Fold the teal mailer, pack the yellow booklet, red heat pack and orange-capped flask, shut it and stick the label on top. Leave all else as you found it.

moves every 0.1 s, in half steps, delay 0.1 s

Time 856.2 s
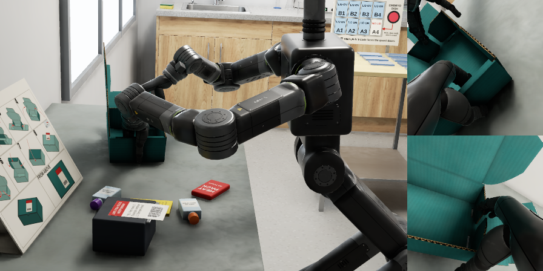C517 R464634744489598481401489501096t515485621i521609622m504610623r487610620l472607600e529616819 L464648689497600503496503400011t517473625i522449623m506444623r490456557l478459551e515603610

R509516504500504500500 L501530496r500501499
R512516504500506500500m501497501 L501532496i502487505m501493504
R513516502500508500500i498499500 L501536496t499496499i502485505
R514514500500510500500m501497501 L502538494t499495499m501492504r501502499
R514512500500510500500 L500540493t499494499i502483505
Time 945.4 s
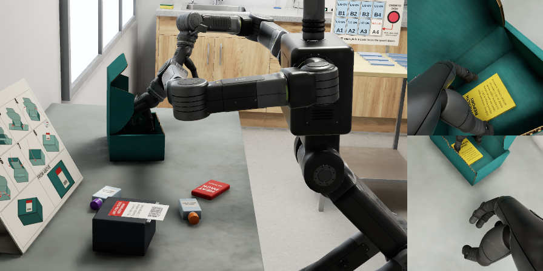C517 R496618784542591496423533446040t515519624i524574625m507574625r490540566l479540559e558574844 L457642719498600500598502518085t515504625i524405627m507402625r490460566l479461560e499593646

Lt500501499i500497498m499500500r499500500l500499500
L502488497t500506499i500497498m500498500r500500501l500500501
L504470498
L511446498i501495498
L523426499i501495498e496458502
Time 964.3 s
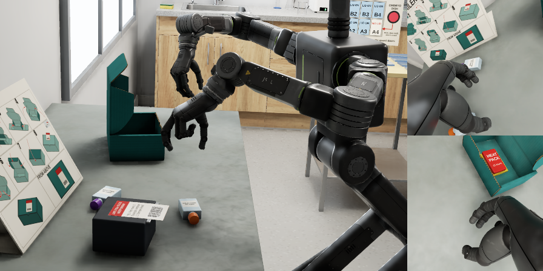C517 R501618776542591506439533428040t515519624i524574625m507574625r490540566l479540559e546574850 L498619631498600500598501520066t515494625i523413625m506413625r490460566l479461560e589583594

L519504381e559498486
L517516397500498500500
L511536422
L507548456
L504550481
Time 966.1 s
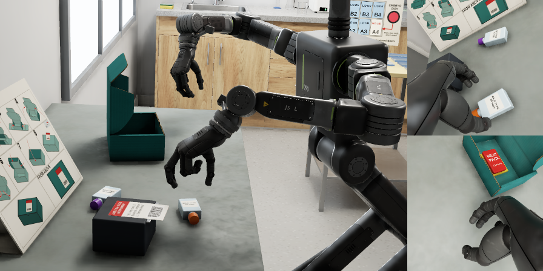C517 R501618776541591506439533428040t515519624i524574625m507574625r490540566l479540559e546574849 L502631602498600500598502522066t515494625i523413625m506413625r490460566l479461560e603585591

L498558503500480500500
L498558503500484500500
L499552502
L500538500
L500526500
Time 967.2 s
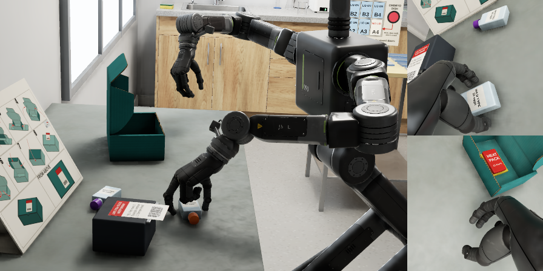C517 R501618776542591506439533428040t515519624i524574625m507574625r490540566l479540559e546574849 L501647603498600500594502534066t515494625i523413625m506413625r490460566l479461560e601590591

Li500505500m500505500
Lt500497500i500505500m500505500
Lt500497500i500505500m500505500
Lt500497500i500505500m500505500
Lt500496500i500505500m500505500
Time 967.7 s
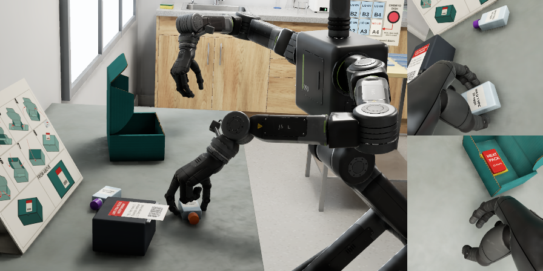C517 R501618776542591506439533428040t515519624i524574625m507574625r490540566l479540559e546574849 L501647603498600500594502534051t515488625i523422625m506422625r490460566l479461560e601590591

Lt500496500i500505500m500505500
Lt500496500i500505500m500505500
Lt500495500i500505500m501500500
Lt500500499i500505500
Lt500498500i500501500m500502500
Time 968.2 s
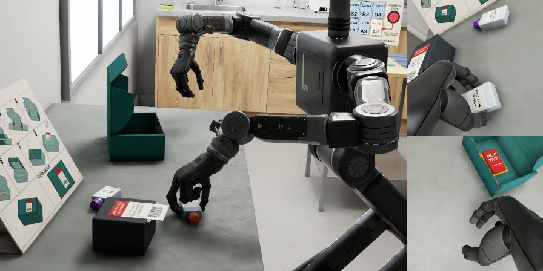C517 R501618776542591506439533428040t515519624i524574625m507574625r490540566l479540559e546574849 L501647603498600500594502534042t515485625i524429626m506426626r490460566l479461560e601590591

Lt500490499i500504499m500506499r500500499l500500498
Lt501480497i499507498m499509498r500500497
Lt502476495i499510497m499510496l501500497
Lm499510496r500500497
Lt502477495i499512497m500512496r500500497l501499497
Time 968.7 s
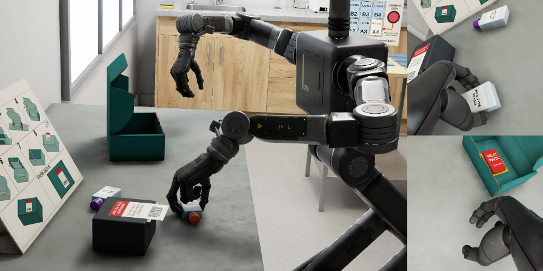C517 R501618776542591506439533428040t515519624i524574625m507574625r490540566l479540559e546574849 L501647603498600500594502534039t515483624i524430625m506427625r490460564l479461558e601590591

Lt501477495m500512497r500500497
Lr500500497l500500498
Lr500500497l500500498
hold
L500496500r499499498l500499498
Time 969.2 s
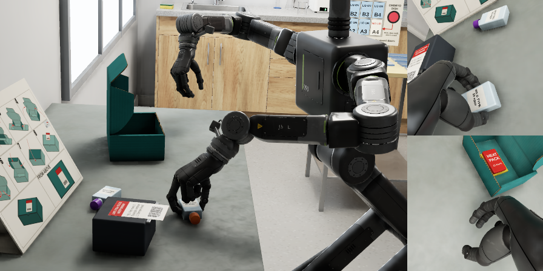C517 R501618776542591506439533428040t515519624i524574625m507574625r490540566l479540559e546574849 L501647603498600500594502534039t515483625i524430625m506428625r491460559l479460553e601590591

L500484500
L500466500e501486498
L502440501r500499499l500499499e502476497
L502418501
L502402501
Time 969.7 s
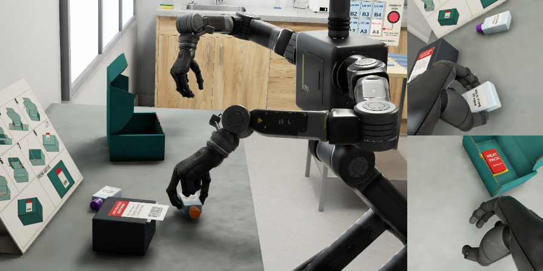C517 R501618776542591507439533428040t515519624i524574625m507574625r490540566l479540559e546574849 L501642603498600500594502534039t515483625i524430625m506428625r490459557l478459552e601588591

L501392506r500499499
L498404523
L495426548498502499500
L490456576498504499500
L486478598e449490513
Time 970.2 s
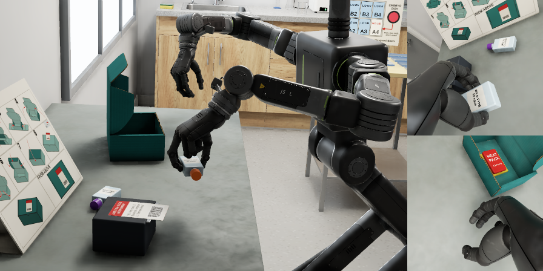C517 R501618776541591506439533428040t515519624i524574625m507574625r490540566l479540559e546574849 L500620607498600499594502533039t515483625i524430625m506428625r490458556l478459551e599583591

L484492612500504500500e441492517
L484496616500506500500e436494521
L484498619500506500500e430496526
L484500619500506500500e426498531
L485498617e421498539
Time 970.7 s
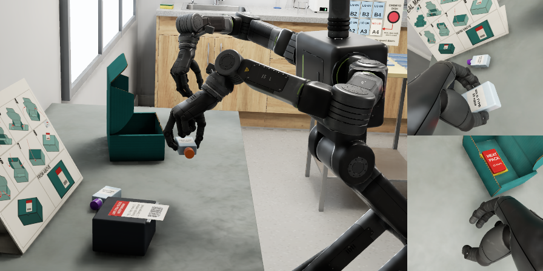C517 R501618776542591507439533428040t515519624i524574625m507574625r490540566l479540559e546574849 L496617636498600499596502529039t515483625i524430625m506428625r490458556l478459551e581581597

L486498616500504500500e423494543
L485498617500506500500
L484498616500506500500
L482500615500506500500
L479500613e423494570
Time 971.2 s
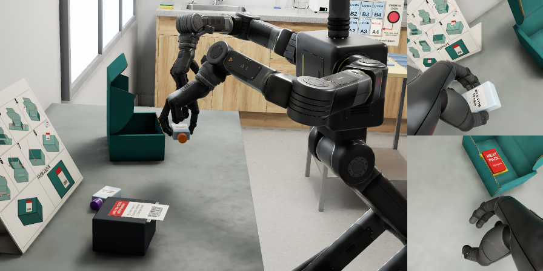C517 R501618776542591507439533428040t515519624i524574625m507574625r490540566l479540559e546574849 L491617665498600499597502525039t515483625i524430625m506428625r490458556l478459551e561580610

L473500613500506500500e424492579
L468500610e428492587
L461502607500506500500e436498587
L455504605e441498593
L450506602502506501500e447500595
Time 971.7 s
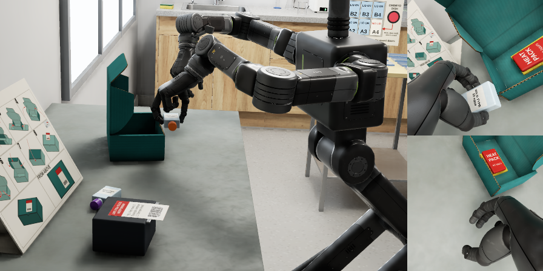C517 R501618776542591506439533428040t515519624i524574625m507574625r490540566l479540559e546574849 L483618692499600499598501521039t515483625i524430625m506428625r490458556l478459551e544579631

L446504599
L443510587500504503500
L438512574500504503500
L432516554
L428520539
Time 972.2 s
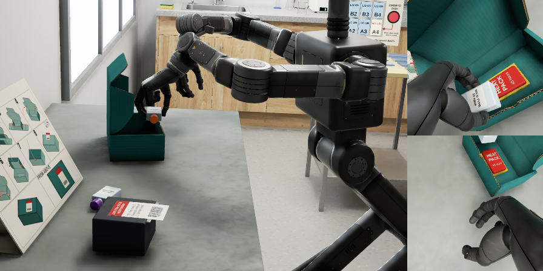C517 R501618776542591506439533428040t515519624i524574625m507574625r490540566l479540559e546574849 L468621714499600499598501518039t515483625i524430625m506428625r490458556l478459551e535580653

L439518523
L455512515
L477504505
L493500500
L501498496
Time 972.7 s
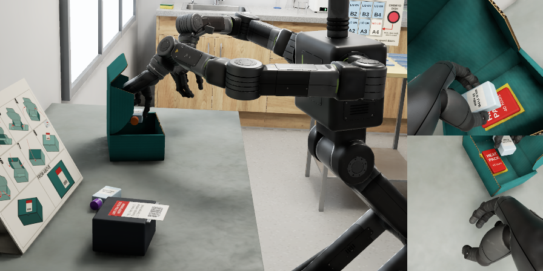C517 R501618776542591506439533428040t515519624i524574625m507574625r490540566l479540559e546574849 L456625719499600499598501518039t515483625i524430625m506428625r490458556l478459551e534582663

hold
hold
hold
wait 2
L505496496
hold
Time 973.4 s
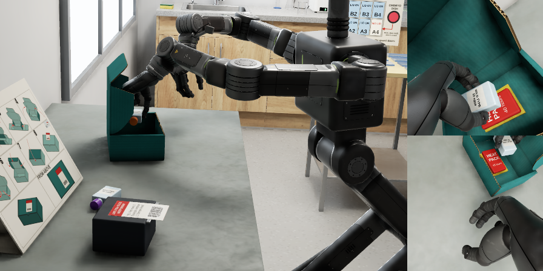C517 R501618776542591506439533428040t515519624i524574625m507574625r490540566l479540559e546574849 L456625719498600499598502518039t515483625i524430625m506428625r490458556l478459551e534582663

hold
L501498498
hold
L503504500
L504516498e499502504
L504534498
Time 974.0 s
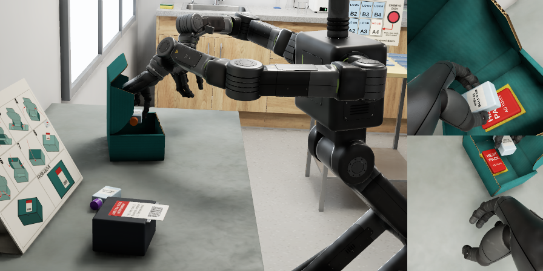C517 R501618776542591506439533428040t515519624i524574625m507574625r490540566l479540559e546574849 L457626719498600499598502518039t515483625i524430625m506428625r490458556l478459551e534583663

L504548498
L504554498
L503548500
L503536500
L503524500
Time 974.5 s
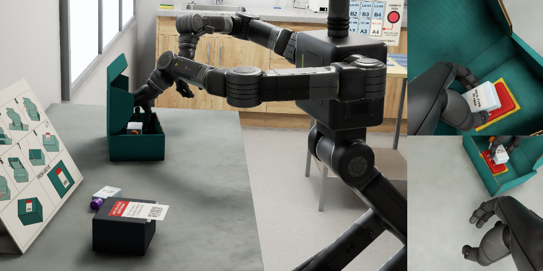C517 R501618776542591506439533428040t515519624i524574625m507574625r490540566l479540559e546573849 L457638719499600499598502518039t515483625i524430625m506428625r490458556l478459551e534589663

L504514498
hold
hold
L501496498
hold
Lt500482497i499509498m500509497
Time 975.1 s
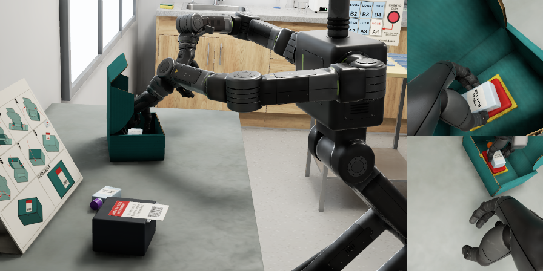C517 R501618776542591506439533428040t515519624i524574625m507574625r490540566l479540559e546573849 L457641719498600499598502518039t515483625i524430625m506428625r490458556l478459551e534590663

Lt500494499i499503499m500503499
Lt500501500i500499500m500499500
L503494500t500501500i500499500m500499500
Lt500501500i500498500m500498500
L503494500t500502500i500498500m500498500
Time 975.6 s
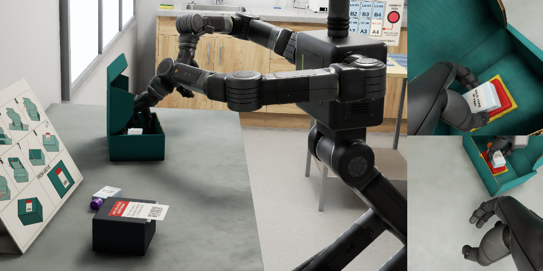C517 R501618776542591506439533428040t515519624i524574625m507574625r490540566l479540559e546573849 L457640719498600499598502518044t515485625i524428625m506426626r490458556l478459551e534590663

L503490500t500505500i500493500m500494500r500501501l500501501
L501474498t500503500i500493500r500503503l500501504
L501458498t500500499r500502506l500501503
L504466498t500498500l501501506
L504482498i500499500r500500503l501501504
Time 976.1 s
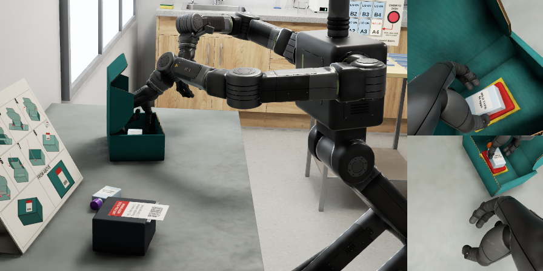C517 R501618776542591506439533428040t515519624i524574625m507574625r490540566l479540559e546573849 L457635719498600500598502518052t515488624i524421625m507420626r490460561l478460556e534587663

Lr500500502l501501504
Lr500500502
Lr500500502l500500501
L506490499r500500502
L510476500e500482497
L527454500
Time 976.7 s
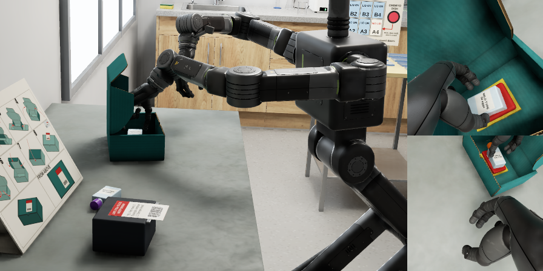C517 R501618776542591506439533428040t515519624i524574625m507574625r490540566l479540559e546573849 L457634719498600499598502518052t515487625i524420625m507420626r490460565l479461559e534586662

L552434500
L569428490503504500500
L571436469506508499500
L565454443508516499500
L556470417511522498500e538498385
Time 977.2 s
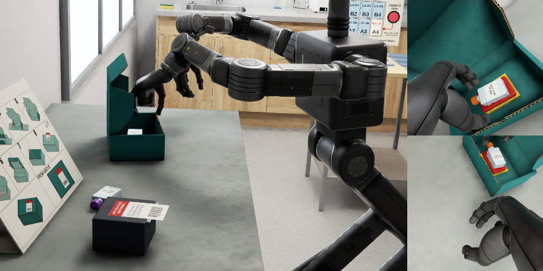C517 R501618776542591506439533428040t515519624i524574625m507574625r490540566l479540559e546573849 L470620716498600502599502514052t515487625i524420625m507420626r490460565l479461559e537580648

L552484402514526498500e551508377
L554488396515526496500e564514376
L558492399513524495500e570518388
L562494402510520493500
L566498407508518489500
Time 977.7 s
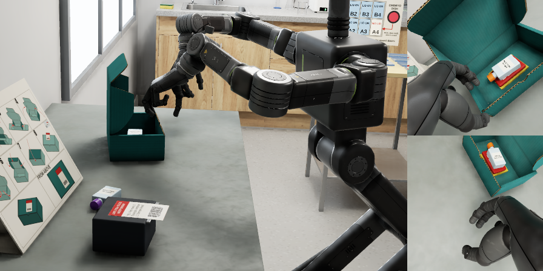C517 R501618776542591506439533428040t515519624i524574625m507574625r490540566l479540559e546574850 L483616693501599512600500494052t515487625i524420625m506420626r490460565l479461559e553583619

L571500411505516486500
L573502412503512485500
L575502411502512484500
L577504413503510482500
L576502414503510482500e584496447
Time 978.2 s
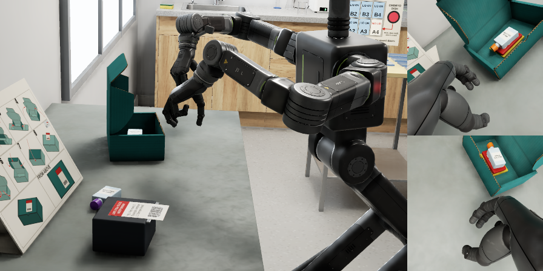C517 R501618776542591506439533428040t515519624i524574625m507574625r490540566l479540559e546574850 L501617672513598515598490483052t515487625i524420625m506420626r490460565l479461559e572585602

L578502415503510482500
L578502415502512484500
L576502417502512484500
L576502414502510484500
L576504414503510482500
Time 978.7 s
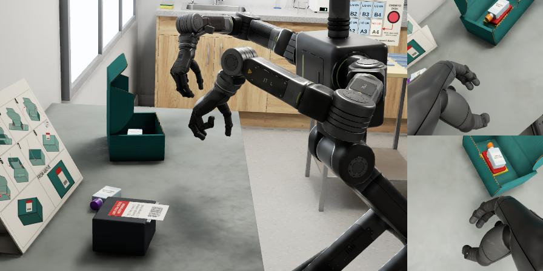C517 R501618776542591506439533428040t515519624i524574625m507574625r490540566l479540559e546574850 L520617652527595515594477474052t515487625i524420625m506420626r490460565l479461559e593585593

L576504414503510482500
L568502426503510485500
L552500444501508488500
L533500464500506493500
L514500483
